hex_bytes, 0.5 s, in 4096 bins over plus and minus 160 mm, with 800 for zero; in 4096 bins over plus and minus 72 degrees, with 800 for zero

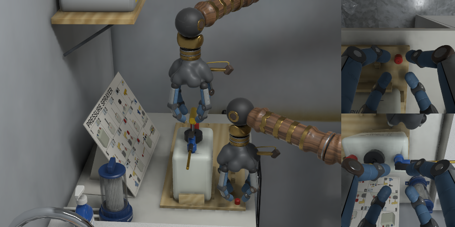R 40 769 1508, 0 100 1, -79 1 -61, 46, tips 0 -33 179, 32 0 179, 0 33 178, -32 0 178. L 180 1029 1469, 0 100 1, 63 1 -77, 44, tips 0 32 179, 32 0 179, 0 -32 179, -32 0 179. Base. Camera 1084, -1 45 89, 100 3 0

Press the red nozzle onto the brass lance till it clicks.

7FE7FC801800800800C468008008008008008008008008008008008007FC8068CD800800800DAB8007968017A08008028018778028627FE801800800800
